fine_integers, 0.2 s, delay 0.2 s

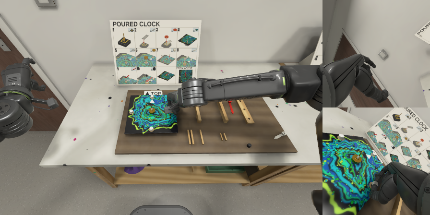R 493 -45 49, 0 0 -100, 93 36 0, 4, tips 15 27 91, 15 48 92, 6 38 52, -8 36 47, -19 35 43. L 506 406 216, 77 28 -57, -54 -20 -82, 45, tips 13 0 102, 13 -79 103, 5 -37 62, -8 -34 55, -18 -33 51. Base. Head 0 50. Camera 130 1 498, 64 0 -77, 0 -100 0
49271,-4486,4902,-17812,-25856,10,367,1481,2663,9079,1524,4811,9208,552,3769,5245,-809,3571,4741,-1865,3509,4302,50577,40604,21558,-18549,13036,-6831,4510,1292,8,10172,1314,-7867,10295,518,-3656,6222,-824,-3386,5542,-1821,-3297,5060,0,0,0,-7,8733

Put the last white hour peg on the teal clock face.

49243,-4383,3916,-17812,-25859,17,0,1606,3667,8657,1692,3817,8614,550,3771,5236,-824,3530,4782,-1801,3490,4318,50575,40594,21560,-18549,13035,-6833,4479,1345,-67,10183,1325,-7869,10295,524,-3643,6281,-827,-3370,5572,-1796,-3274,5027,-4,9,4,-1,8719
